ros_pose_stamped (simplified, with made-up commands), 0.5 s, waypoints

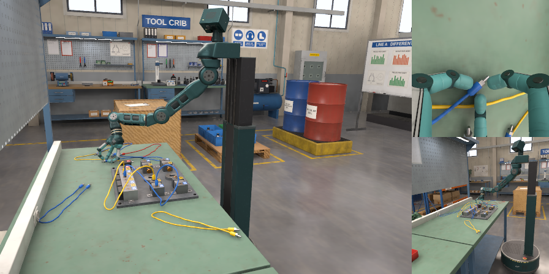R 647 -69 860, 49 10 -87, 68 -67 31, 25, tips 0 -21 136, 18 10 137, -18 10 136. Base. Camera 683 1664 1414, -33 -91 -24, -94 33 2
pose: {position: {x: 0.6467, y: -0.0693, z: 0.8597}, orientation: {x: 0.879, y: 0.402, z: 0.250, w: 0.060}}
gripper: {position: 0.0248}
thumb: {thumb_x: 0.0000, thumb_y: -0.0209, thumb_z: 0.1363}
index: {index_x: 0.0176, index_y: 0.0102, index_z: 0.1366}
middle: {middle_x: -0.0181, middle_y: 0.0105, middle_z: 0.1363}
base: {forward: 0.0000, left: 0.0000, turn_left: 0.000}

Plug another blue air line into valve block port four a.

pose: {position: {x: 0.6469, y: -0.0698, z: 0.8566}, orientation: {x: 0.878, y: 0.403, z: 0.251, w: 0.059}}
gripper: {position: 0.0227}
thumb: {thumb_x: 0.0000, thumb_y: -0.0181, thumb_z: 0.1366}
index: {index_x: 0.0154, index_y: 0.0088, index_z: 0.1366}
middle: {middle_x: -0.0163, middle_y: 0.0093, middle_z: 0.1362}
